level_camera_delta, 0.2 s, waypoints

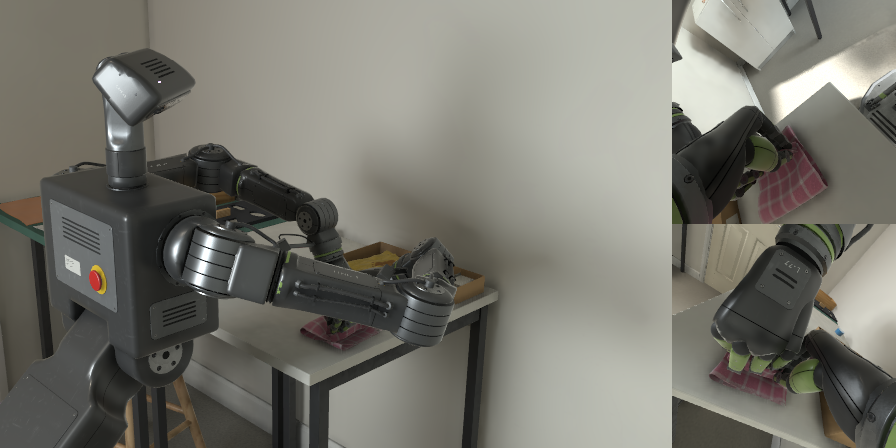R 62 716 1586, -25 96 12, -66 -26 70, 0, tips 16 39 125, 20 55 126, 4 50 127, -13 47 122, -28 49 109. L 7 717 1533, -12 97 22, -67 -24 70, 0, tips 11 -37 125, 17 -51 125, 4 -50 126, -13 -48 122, -28 -49 109. Base. Camera 753, 1 31 95, 100 -2 0

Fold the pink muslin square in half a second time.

R501500500499500498500t500506496i501500498m499505498r500508500l498509501 L501499499498500499501t505494497i503500499m499493499r500492500l498491501
